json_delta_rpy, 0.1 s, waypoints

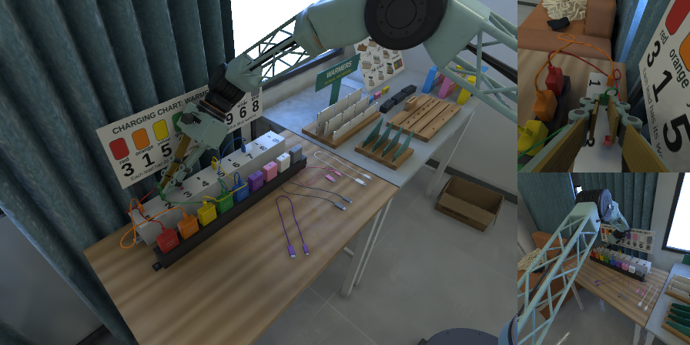R 1016 478 142, 5 72 -70, 100 -4 3, 16. Camera 370 715 744, 55 -51 -66, -69 -72 -2

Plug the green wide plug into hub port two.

{"arm": {"position": {"x": 11.6, "y": 0.4, "z": -4.0}, "rotation": {"roll": 0.1, "pitch": -0.3, "yaw": -0.6}, "grip": 0.05}}
